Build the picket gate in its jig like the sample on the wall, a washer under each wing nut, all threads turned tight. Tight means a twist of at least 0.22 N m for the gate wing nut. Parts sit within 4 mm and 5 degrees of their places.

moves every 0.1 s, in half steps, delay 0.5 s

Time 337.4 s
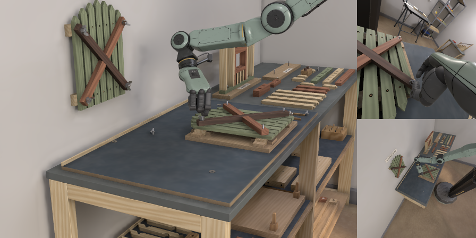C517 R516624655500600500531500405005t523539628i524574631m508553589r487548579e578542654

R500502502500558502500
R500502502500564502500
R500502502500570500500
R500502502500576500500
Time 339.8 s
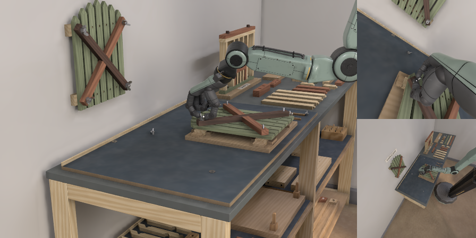C517 R517627656500600500425500566005t522539629i524574630m508552589r487548579e628577630

R499500496500582498500t501501500
R499500496500580498500
R498500499500552498500
hold
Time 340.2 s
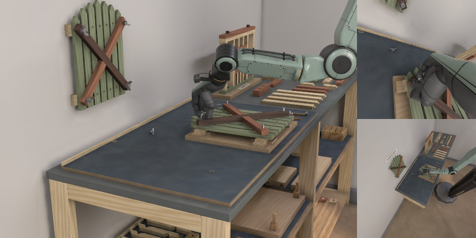C517 R517628656499600500466500594006t522538628i524574630m508552589r487548579e618574627

hold
hold
R500496502498468499500
R500494502500434498500i500500499
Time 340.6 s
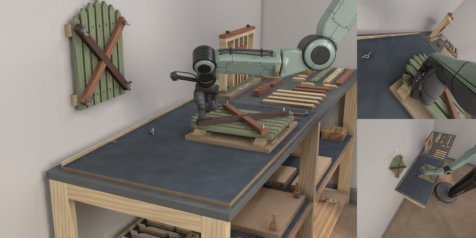C517 R517628655499600501526500597005t523539629i524574631m508552589r487548579e600565626

R502492501500422500500
R502490501500420500500t499500500
R501492504500422500500
R499494502500426502500
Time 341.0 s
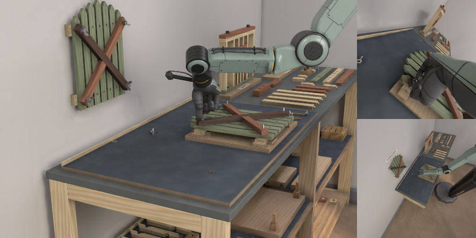C517 R517627655499600501533500594005t523539629i524574631m508552589r487548579e597563626

R499494502499432502500
R500492502499434502500
R500492502500436502500
R498496500500440500500
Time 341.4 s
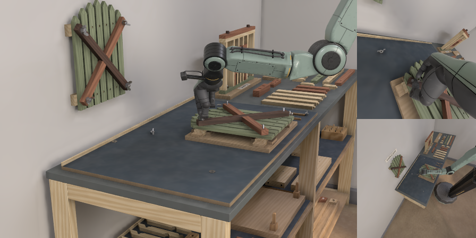C517 R517626655500600500487500599005t523539629i524574630m508552589r487548579e613572627

R498498500498442500500
R498498500498442500500
R498498500499444502500
R499498502499444502500
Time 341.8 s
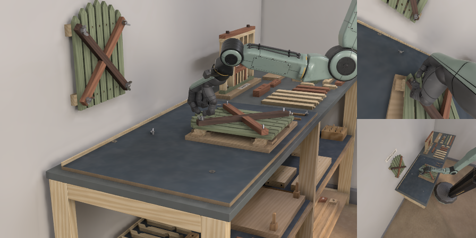C517 R517624656500600500433500574005t522539629i524574630m508552589r487548579e626576629

R499500502500442500500
R498500500500442500500
R498502500498440499500
R498500500498438499500
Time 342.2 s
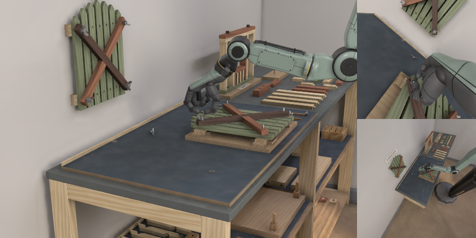C517 R517623656500600500407500537005t522539629i524574630m508552589r487548579e630577631

R498498500500436500500
R498500500500432500500
R498500499500426498500
R498500499500422498500
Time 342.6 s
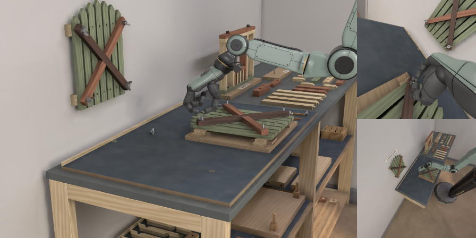C517 R516623656500600501400500494005t522539629i524574630m508552589r487548579e627576635

R498500499500418498500
R500500498500416498500
R500498498500418498500
R501498498500424498500
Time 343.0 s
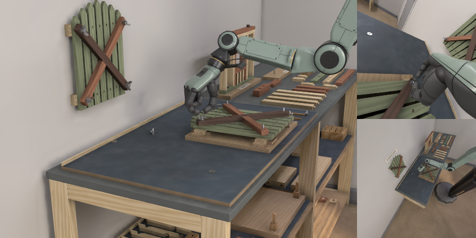C517 R516623656499600500415500447005t522539629i524574630m508552589r487548579e618573642

R501502496500434498500
R500516498500460498500
R500526500500490498500
R502520501500526500500
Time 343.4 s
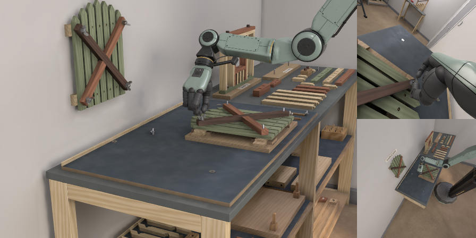C517 R515623656499600500454500411005t522539629i524574630m508552589r487548579e601563650

R502508501502552500500
R502502501502564500500
R500500502500572502500
R500502502500578502500
